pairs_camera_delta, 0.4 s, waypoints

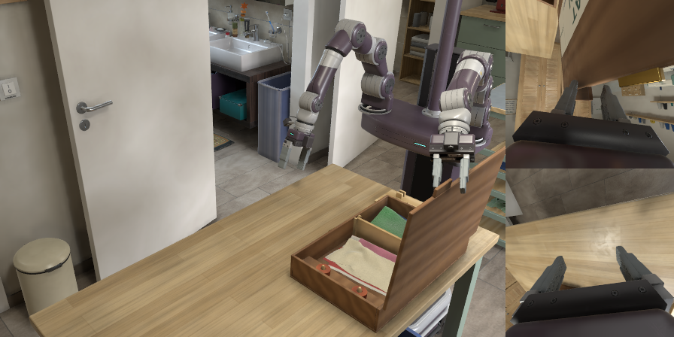R 135 -11 1738, -27 94 20, 67 4 74, 94. L 440 39 1131, -23 88 -41, 90 3 -44, 44. Base. Camera 953, 0 -88 -47

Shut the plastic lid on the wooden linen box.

R: position x=+0 y=+0 z=+0 rotation rx=+0.6 ry=+0.3 rz=-0.5 grip=+1 | L: position x=-1 y=-1 z=+1 grip=-19 | base forward=+0 left=+0 turn_left=+0.0
